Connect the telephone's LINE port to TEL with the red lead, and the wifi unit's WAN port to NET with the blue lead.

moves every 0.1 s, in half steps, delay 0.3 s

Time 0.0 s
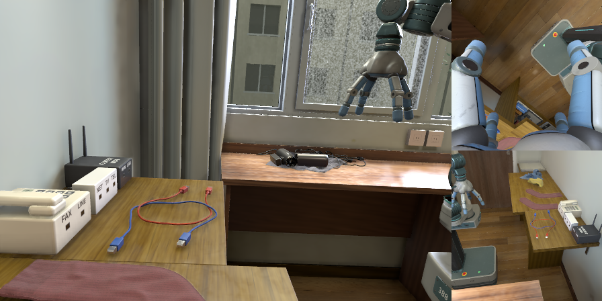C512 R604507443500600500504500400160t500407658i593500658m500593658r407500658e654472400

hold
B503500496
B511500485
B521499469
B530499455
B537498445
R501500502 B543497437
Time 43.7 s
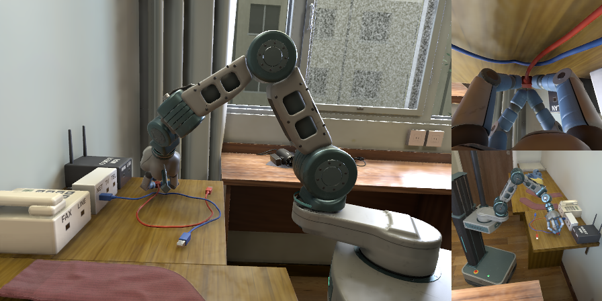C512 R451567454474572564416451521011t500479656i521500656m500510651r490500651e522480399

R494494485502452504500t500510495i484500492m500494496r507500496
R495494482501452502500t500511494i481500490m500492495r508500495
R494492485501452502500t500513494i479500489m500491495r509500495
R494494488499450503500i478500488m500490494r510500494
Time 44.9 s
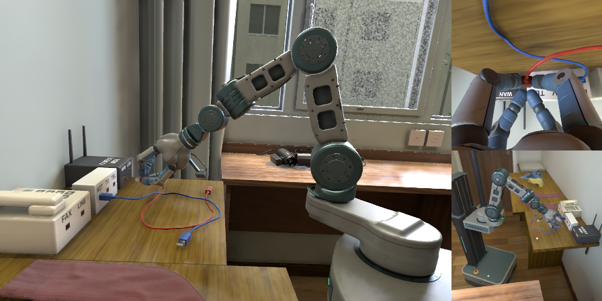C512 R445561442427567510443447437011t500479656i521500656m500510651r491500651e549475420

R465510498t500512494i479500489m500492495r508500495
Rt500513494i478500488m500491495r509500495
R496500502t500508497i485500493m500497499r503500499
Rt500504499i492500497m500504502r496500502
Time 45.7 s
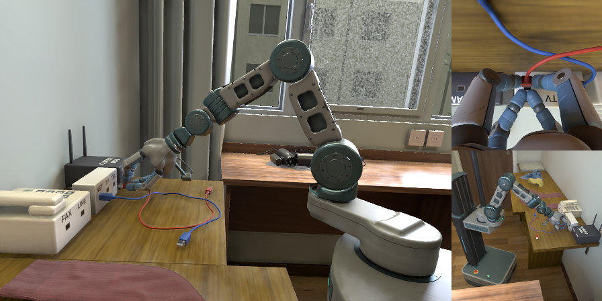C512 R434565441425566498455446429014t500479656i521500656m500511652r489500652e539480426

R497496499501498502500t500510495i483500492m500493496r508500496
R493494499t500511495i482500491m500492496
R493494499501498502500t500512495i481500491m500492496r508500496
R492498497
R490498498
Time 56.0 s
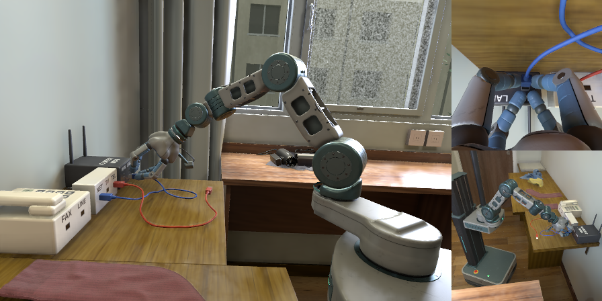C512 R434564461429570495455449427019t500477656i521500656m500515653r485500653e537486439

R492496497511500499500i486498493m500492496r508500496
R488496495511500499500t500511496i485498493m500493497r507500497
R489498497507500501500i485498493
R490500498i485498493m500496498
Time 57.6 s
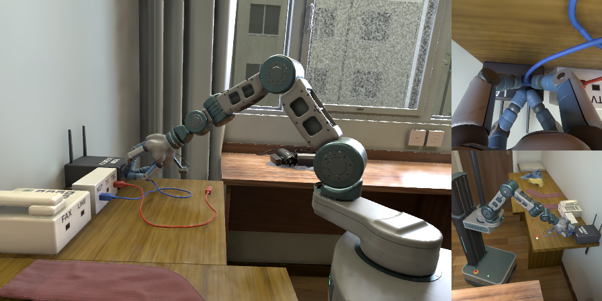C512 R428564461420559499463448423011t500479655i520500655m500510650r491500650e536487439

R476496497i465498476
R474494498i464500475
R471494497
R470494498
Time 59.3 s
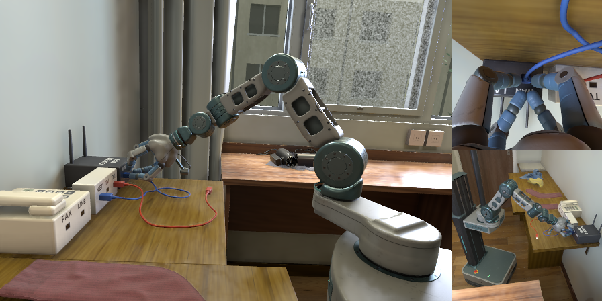C512 R431562461419558499464447423018t500476655i523500655m500513650r488500650e539485439

R553486486497546495500t500496502m500510505r490500505
R551500489498550496500t500497501i503500501m500507503r493500503
R548504489499552498500
R548504489500552500500m500503501e513492451
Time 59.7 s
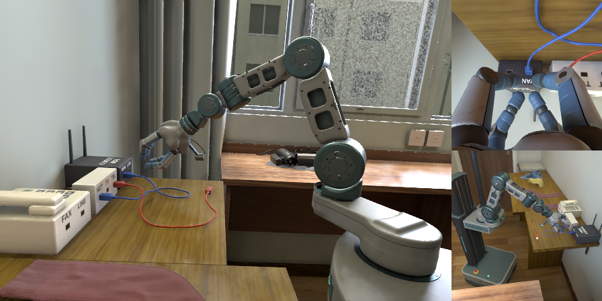C512 R444553460426566512445452432025t500476656i525500657m500520654r480500654e550476428

R548504489500552500500e505496457
R549504490500554500500r499500500
R548504489500554500500
R545504488500552500500
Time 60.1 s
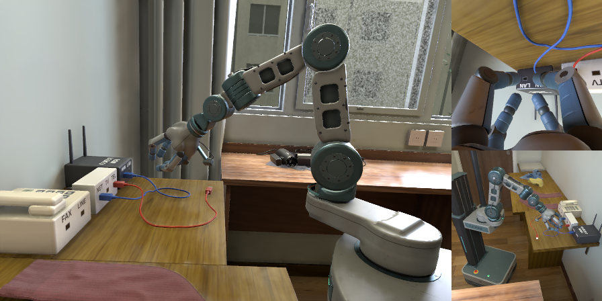C512 R454554459435567536425451456035t500473657i527500658m500526657r474500657e555472417

R547502491500552500500
R549502490500552500500
R549504490500554500500
R547504491501554502500
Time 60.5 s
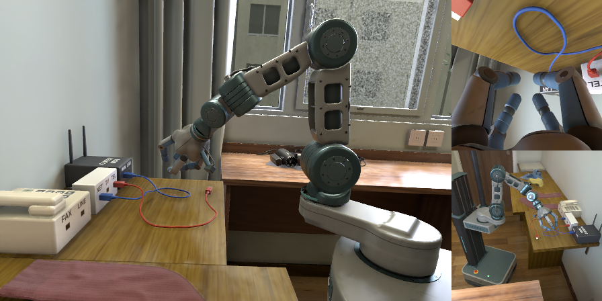C512 R465554457453567557414450487036t500473657i527500658m500527658r473500657e553472408

R546504492501552502500
R547504491500552500500
R546508494500552500500
R541516497500546500500
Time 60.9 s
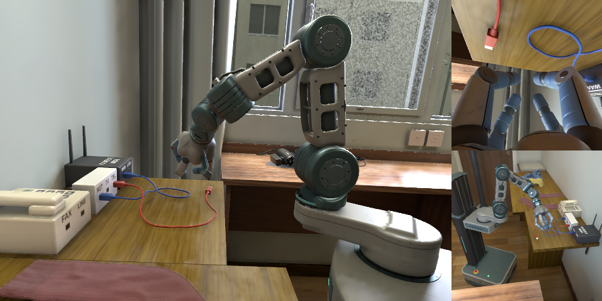C512 R476555456476567570416449520036t500473657i527500658m500527658r473500657e546472401

R536522499501538502500
R524524503500526500500
R513524504500514500500
R505516504
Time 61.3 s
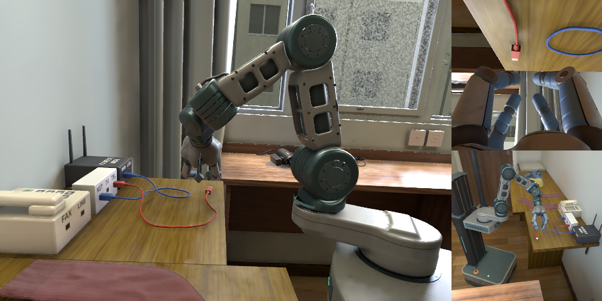C512 R486557454502567574429449548036t500473657i527500658m500527658r473500657e536474396

hold
hold
hold
R501514502
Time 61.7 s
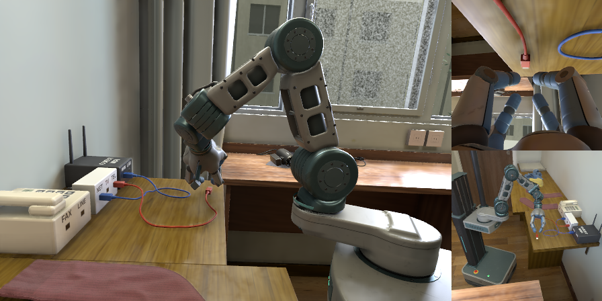C512 R490561455511567573436448557036t500473657i527500658m500527658r473500657e531476396

R503526505496500502500
R501532506
R501530506496502502500
R501526502
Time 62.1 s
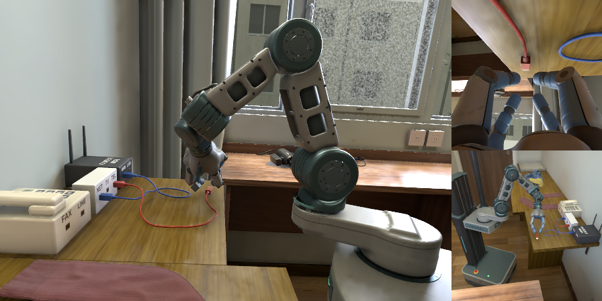C512 R490563455511568573436448557036t500473657i527500658m500527658r473500657e531476396

R500520500
R500514500
R500510500t500506500i494500500m500494500r505500500
R500508500t500511500i489500500m500488500r511500500
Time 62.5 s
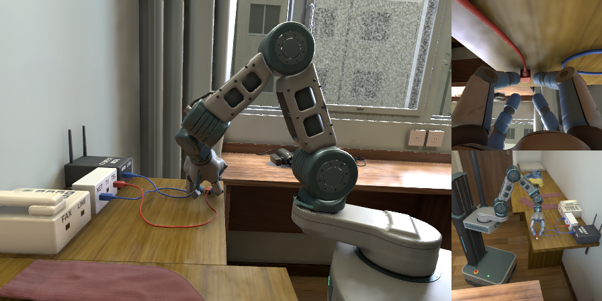C512 R490569456511569572437449559036t500473657i527500658m500527658r473500657e528477397

Rt500507501i493500501m500492500r508500501
R501506502t500502497i494500496m500493496r506500496
Rt500508493i484500490m500488491r512500492
Rt500513490i478500485m500482487r517500487
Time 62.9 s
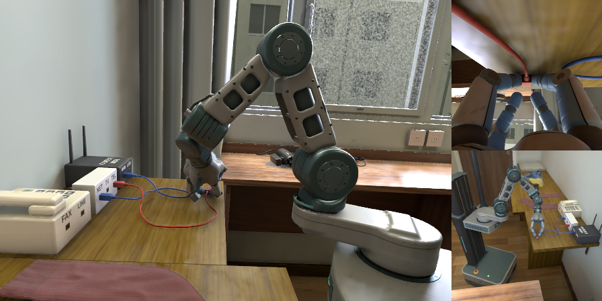C512 R490571456511569572437449559023t500479658i522500658m500520658r479500657e527478397

Rt500513493i479500488m500486491r514500491
Ri480500489m500492495r508500495
Rt500511495
hold
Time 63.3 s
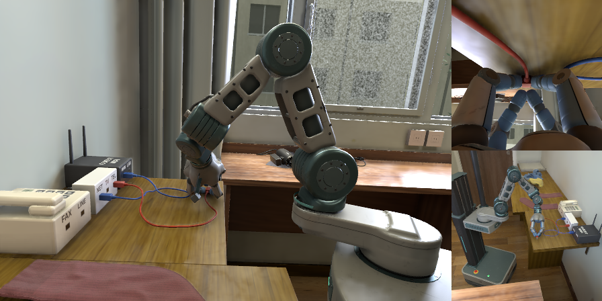C512 R490571456510569572437449559011t500479655i520500656m500509650r490500650e527478397

hold
R496486497499496498500
R491472496499492498500
R478460489500478500500t500507498i487500494m500499500r501500500
R464456483500464500500t500503499i494500497m500505503r494500503
R455462478500456500500
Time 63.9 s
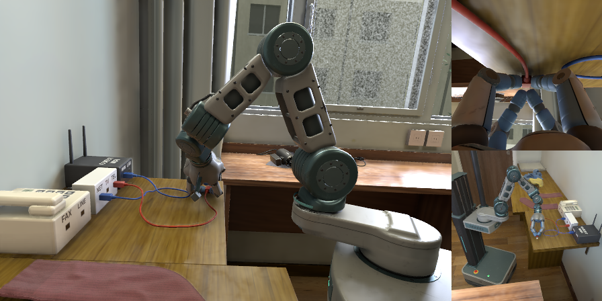C512 R490570456510569571436450558011t500479655i520500656m500509650r490500650e528478397

R450474478500452500500
R450484477500450500500r499500500
R451486471501450502500t500506498i490499496m500498499r502500499
R453488466501450502500t500508496i488499494m500496497r505500497
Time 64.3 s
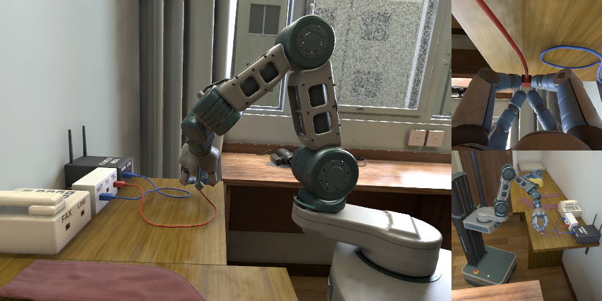C512 R481562452490570571423450539017t500477656i521500656m500513653r485500653e537474397

R457490461498450501500t500509496i485499493m500493496r507500496
R460492458498450501500t500511495i483499492m500493496r508500496
R464492451500450500500t500512495i481499490m500492496r508500496
R465494446500450500500t500513494i480499489m500492495r508500495
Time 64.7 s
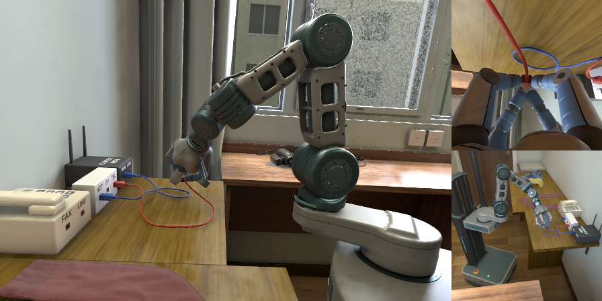C512 R470559445465569563414449508015t500478656i521500656m500512651r487500652e546472399

R467494441500450500500i481499489
R470496437498450501500i481499489
R471498432498450501500
R469498428498452501500
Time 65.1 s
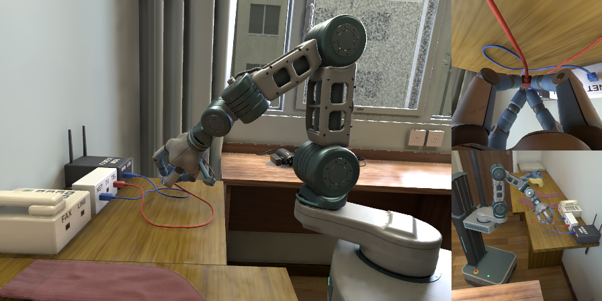C512 R462557434445569546417450476012t500479656i520500656m500509650r489500650e554472402

R469500424499452498500
R466504416499454498500t500512494i481499490
R465508410498458501500i481499490
R461514408498464501500i481499490
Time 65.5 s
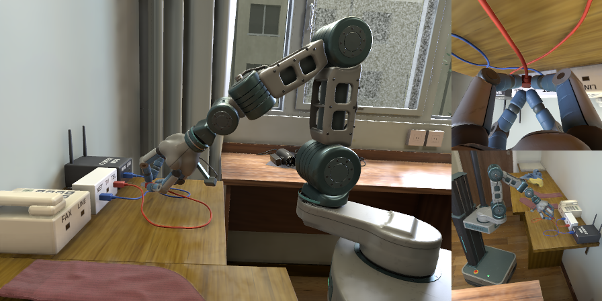C512 R455557418432569524431449448012t500478656i520500655m500509650r489500650e558471406

R457520412500470500500i481499490
R448526439500480500500i481498490
R444530470500490500500t500511495i483498491m500495497r505500497
R453522493t500512494i481498490m500493496r507500496
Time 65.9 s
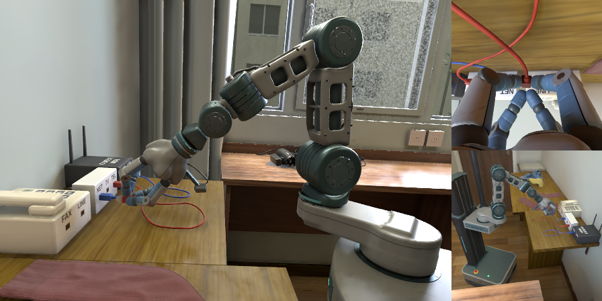C512 R447559399428569503449450431012t500479656i520500655m500509650r489500650e553472405

R469510500i481498490
R486502503t500510496i484498492m500496498r504500498
R495500503t500505498i492498496m500503502r497500502
Rt500503499i494498498m500505503r495500503
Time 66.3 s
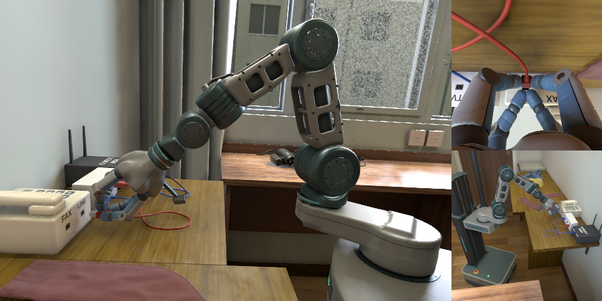C512 R436564392428570498453450427012t500479656i520500655m500509650r489500650e540474402

Ri494498497
Ri493498497
Ri493498497r499500500
Ri493498497m500501500
